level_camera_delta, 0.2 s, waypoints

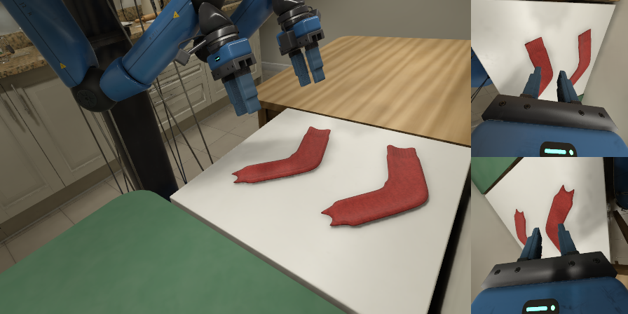R -6 242 519, 24 91 -33, -55 41 73, 34. L 150 242 637, 25 91 -32, 55 -41 -73, 34. Base. Camera 1199, -7 57 82, 99 12 0

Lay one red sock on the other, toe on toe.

R500540500500500500500 L500540500500500501500 B499500500
